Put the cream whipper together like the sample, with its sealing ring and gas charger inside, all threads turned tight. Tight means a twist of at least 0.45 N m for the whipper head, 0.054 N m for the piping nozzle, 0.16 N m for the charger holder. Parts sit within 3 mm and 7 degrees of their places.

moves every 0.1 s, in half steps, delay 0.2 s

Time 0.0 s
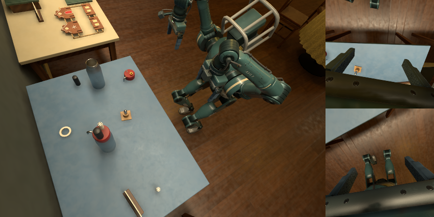C561 R536650437500600501467499594110e569614501 L566641355500600501533501406110e633619343

hold
R500496500 L500496500
R500484500e500484500 L500484500e500484500
R500468500e500466500 L500468500e500466500
R500454500e500456500 L500454500e498456501
R500446500e500456497 L500446500e497454505
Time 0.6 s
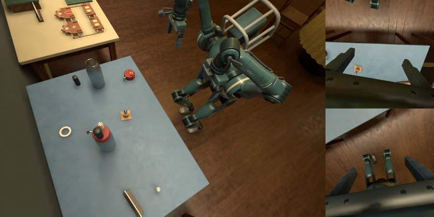C561 R536648437500600501467499594110e569612501 L566640355500600501533501406110e633618343

R500452500e500458497 L500452500e497456503
R500458500e500458500 L500458500e500458500
R500460500e500458500 L500462500e502460499
R500460500e500460500 L500462500e500460500
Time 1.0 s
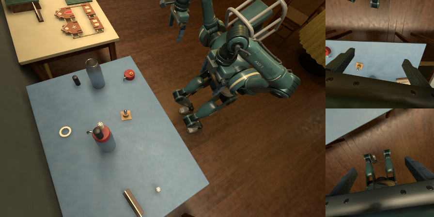C561 R536636437500600501467499594110e569603500 L566628355500600501533501406110e632608344

R500462500e500460500 L500462500e500460500
R500468500e500460503 L500466500e502462496
R500478500e498466504 L500478500e505468493
hold
